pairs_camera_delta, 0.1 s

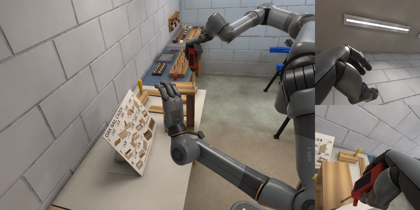R 178 -235 1061, 2 79 61, -64 -46 62, 35, tips 10 20 123, 26 70 124, 6 74 124, -14 68 121. L 27 -46 748, -40 -56 72, -3 80 60, 41, tips 17 -18 123, 26 -76 125, 6 -76 124, -15 -77 121. Base. Camera 892, -8 -82 -57

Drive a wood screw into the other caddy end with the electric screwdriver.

R: position x=+1 y=+9 z=+9 rotation rx=-0.4 ry=+0.9 rz=-0.3 grip=-15 thumb thumb_x=+13 thumb_y=+51 thumb_z=-24 index index_x=-3 index_y=-28 index_z=-11 middle middle_x=+0 middle_y=-18 middle_z=-6 ring ring_x=+1 ring_y=-9 ring_z=-2 | L: position x=-2 y=+0 z=+2 rotation rx=+0.0 ry=+0.1 rz=-0.1 grip=+1 thumb thumb_x=+0 thumb_y=+0 thumb_z=+0 index index_x=+0 index_y=+0 index_z=+0 middle middle_x=+0 middle_y=+0 middle_z=+0 ring ring_x=+0 ring_y=+0 ring_z=+0 | base forward=+0 left=+0 turn_left=+0.0
